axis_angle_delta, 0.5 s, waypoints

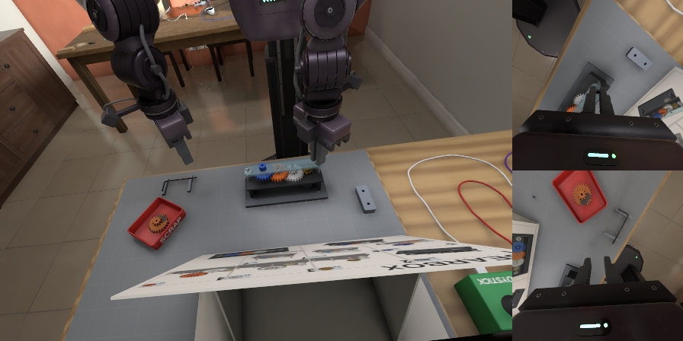R 440 -255 150, 0 0 -100, -83 -56 0, 24. L 442 42 113, 0 0 -100, 83 56 0, 7. Base. Camera 831 -26 523, -66 -13 -74, -4 99 -14

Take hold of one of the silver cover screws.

right position: 0.0 0.1 0.0; rotation: -0.34 -0.37 -0.86 0.1
left position: -0.1 0.0 0.0; rotation: 0.00 0.00 -1.00 62.3; gripper: 0.0
base: 0.0 0.0 0.0
